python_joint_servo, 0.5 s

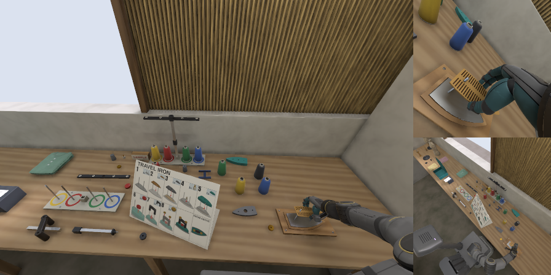R joints 82 42 37 109 27 15 -81, 417 -285 886, 1 0 -100, 100 -1 1, 41, tips 13 12 104, 18 66 105, 4 65 105. Torso joints 584. Base. Camera 27 161 1575, 80 3 -59, 4 -100 0
arm.servo_j([1.432, 0.730, 0.654, 1.901, 0.469, 0.260, -1.416])
arm.gripper.move(0.041)
arm.move_thumb(0.013, 0.012, 0.104)
arm.move_index(0.018, 0.066, 0.105)
arm.move_middle(0.004, 0.065, 0.105)
torso.move(0.584)
base.move(0.000, 0.000, 0.000)

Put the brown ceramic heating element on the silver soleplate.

arm.servo_j([1.440, 0.856, 0.657, 1.880, 0.445, 0.182, -1.471])
arm.gripper.move(0.026)
arm.move_thumb(0.015, 0.040, 0.097)
arm.move_index(0.017, 0.047, 0.101)
arm.move_middle(0.003, 0.057, 0.102)
